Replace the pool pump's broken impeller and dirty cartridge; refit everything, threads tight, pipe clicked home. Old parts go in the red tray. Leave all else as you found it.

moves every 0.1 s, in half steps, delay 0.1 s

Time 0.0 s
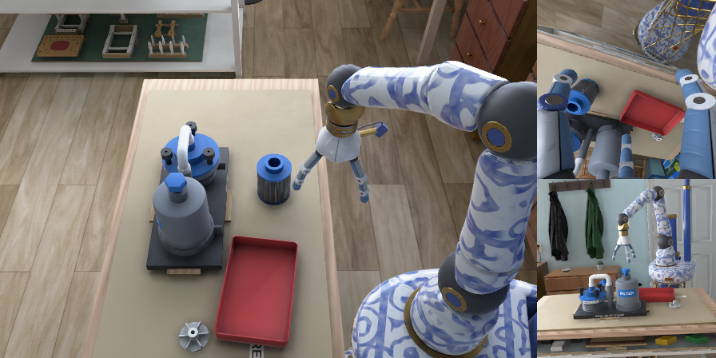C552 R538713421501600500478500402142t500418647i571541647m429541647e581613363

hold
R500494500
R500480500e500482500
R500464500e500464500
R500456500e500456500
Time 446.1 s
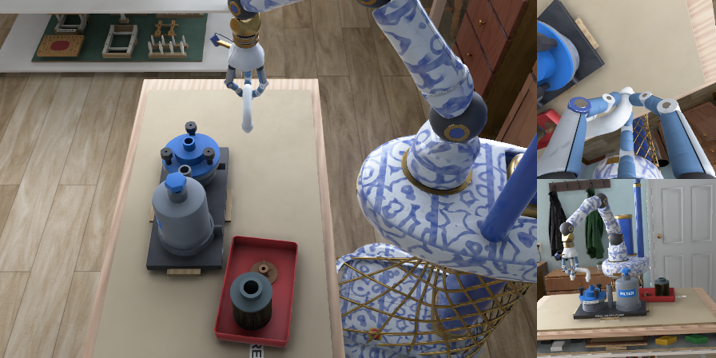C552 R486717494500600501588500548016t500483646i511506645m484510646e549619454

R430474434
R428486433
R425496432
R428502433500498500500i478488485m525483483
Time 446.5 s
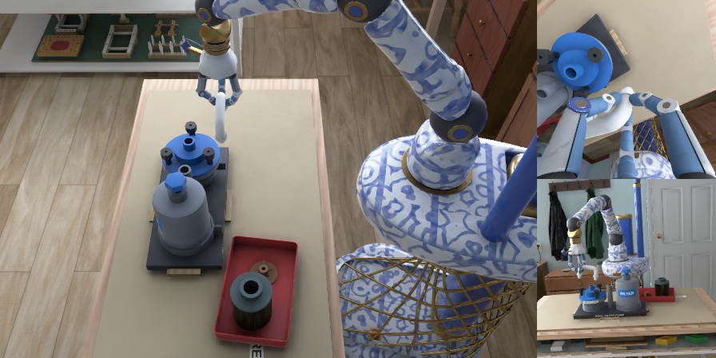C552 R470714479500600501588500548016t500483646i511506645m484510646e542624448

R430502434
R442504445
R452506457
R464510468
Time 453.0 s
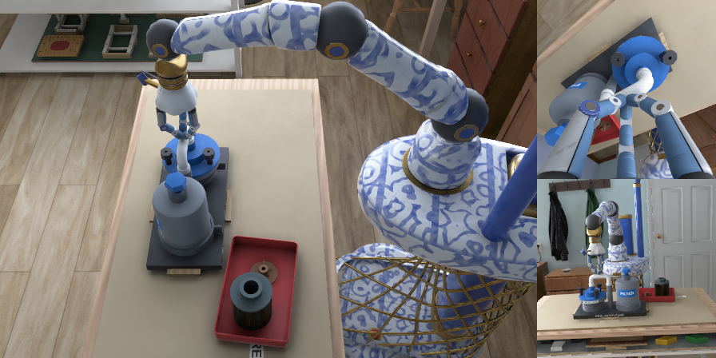C552 R454712452499600501588500548000t500492647i507503647m493504647e533633438

R496534495t500505498
R496536495t500510495i487494494m513494493
Rt500522486i473486480m528485479
Rt500532475i463479462m538478461
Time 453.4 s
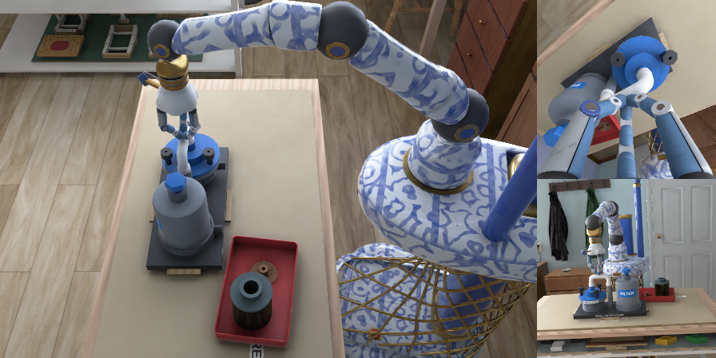C552 R454712452499600500588501548000t500492647i506503646m493504646e533633438

Rt500532474i463479460m539477459
hold
R497530499t500530477i464479463m536478462
R497514499t500513489i479487481m522487480
R497494499t500480502i511506500m489505500
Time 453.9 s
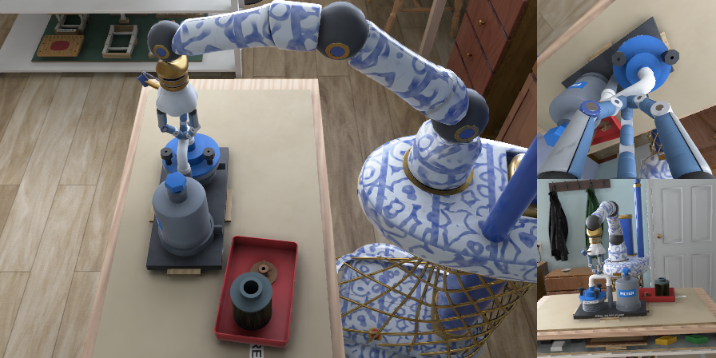C552 R454713452499600500588501548000t500495645i504503645m495504645e533633438

R497470499t500451502i537521503m462521503
R504444499i543527503m457526503
R516434499t500466499i537522501m464522501
R527436498
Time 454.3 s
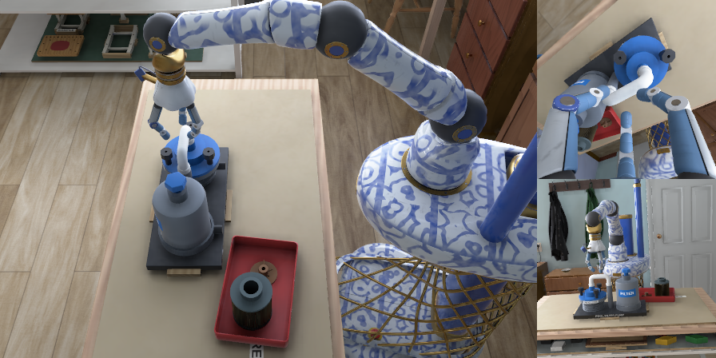C552 R454706452500600500588500548061t500455648i531517648m468518648e534632438

R542440495i508505499
R555442495t500498500
R563442494
R567446493
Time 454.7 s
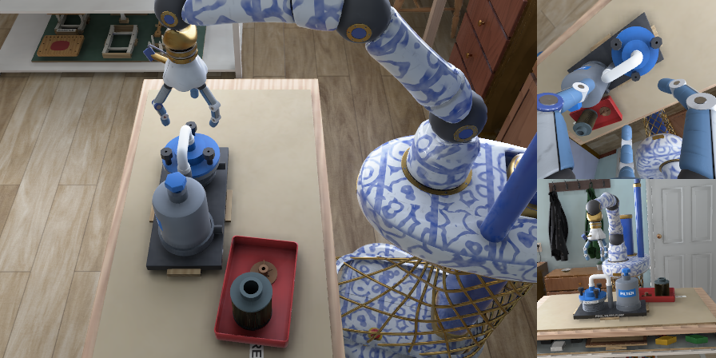C552 R463693451500600500588500548099t500442646i550529647m450529647e543622436

R565450493
R561450495
R547460495
R530474496
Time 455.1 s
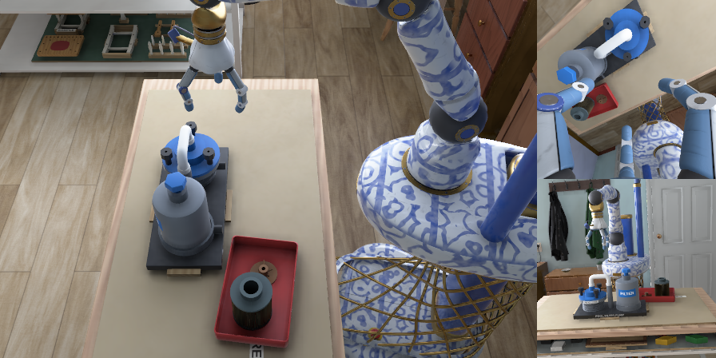C552 R477681450499600500588501548100t500442646i550529647m450529646e558611436

R515488499
hold
hold
hold
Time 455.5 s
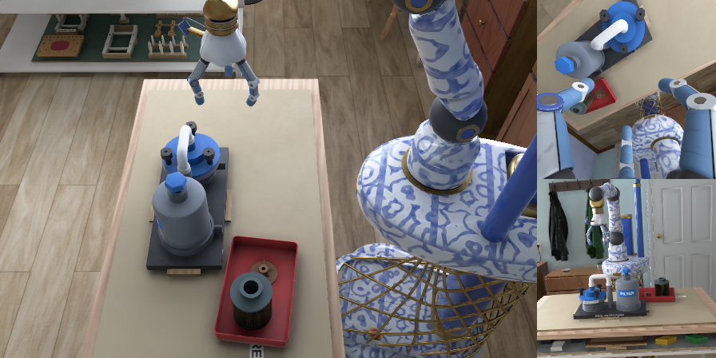C552 R481677449500600500588500548100t500442646i550529647m450529646e562609436

hold
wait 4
R502500499
hold
hold
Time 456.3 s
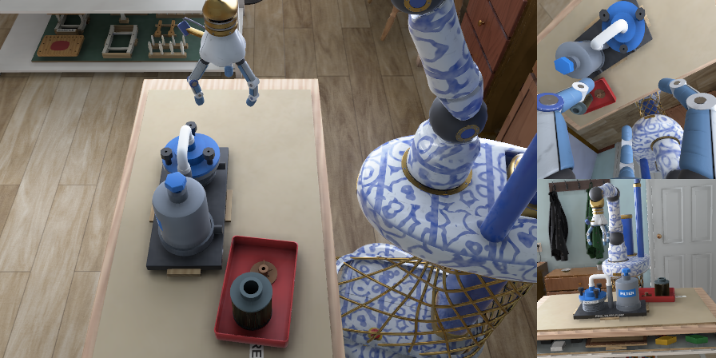C552 R481678449500600500588500548100t500442646i550529647m450529646e562609436

hold
hold
hold
hold
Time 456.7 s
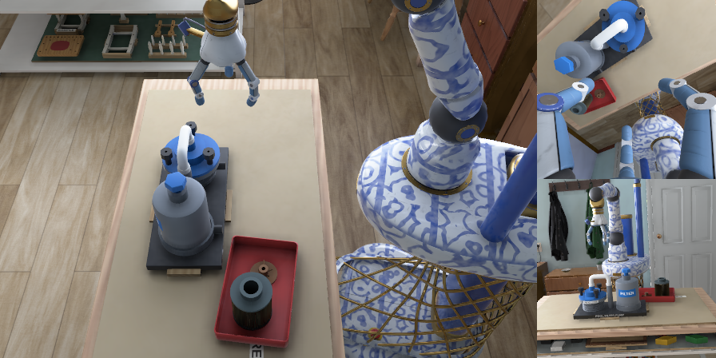C552 R481678449500600500588500548100t500442646i550529647m450529646e562609436

hold
hold
hold
hold
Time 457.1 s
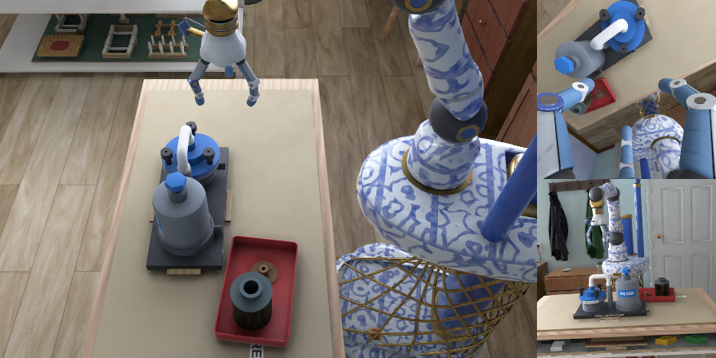C552 R481678449500600500588500548100t500442646i550529647m450529646e562609436

done
